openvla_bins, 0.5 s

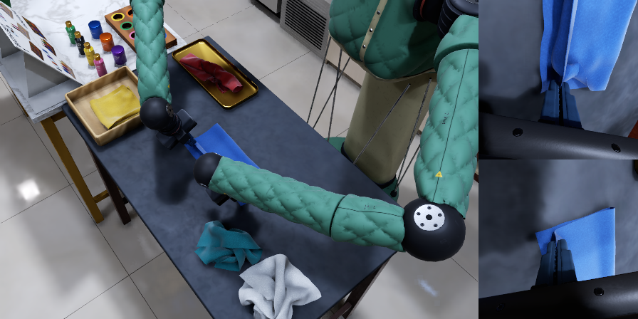R -149 -57 1364, 35 32 88, 72 -70 -3, 2. L 5 100 1248, 35 35 87, 78 -63 -6, 2. Base. Camera 1104, 0 -58 -81

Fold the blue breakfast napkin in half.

124 131 126 131 131 125 2 123 129 126 129 166 185 0 128 128 128
